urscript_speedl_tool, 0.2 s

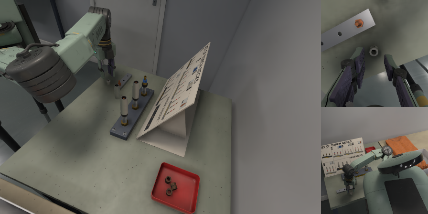R -197 464 647, 0 100 0, -70 0 -71, 34. Base. Camera 526, 10 71 70, 99 -14 0

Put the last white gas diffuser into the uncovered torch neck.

speedl(in_tool([0.005, 0.002, 0.075, 0.00, 0.00, 0.00]), a=5)
rq_move(182)
set_base([0.000, 0.000, 0.00])
